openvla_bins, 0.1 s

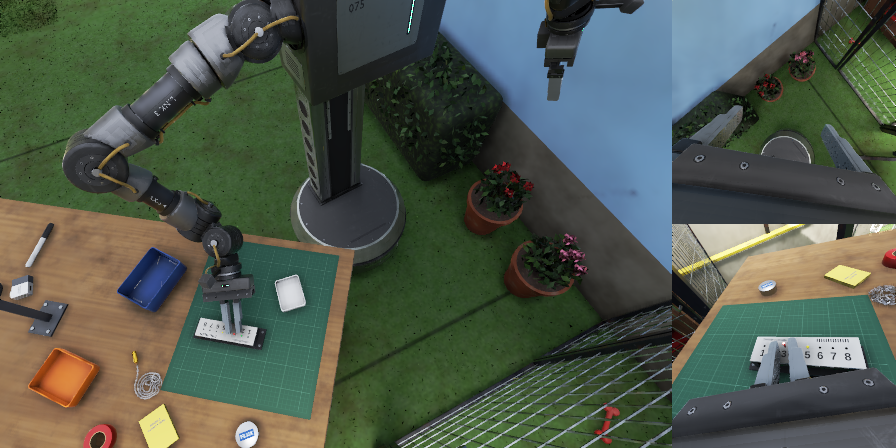R -244 247 818, 10 99 5, -99 10 -1, 13. L 463 -316 707, 44 34 83, -37 91 -18, 110. Base. Camera 883, -3 -45 -89

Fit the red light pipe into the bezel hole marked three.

128 128 128 128 128 128 30 128 128 128 128 128 128 255 128 128 128
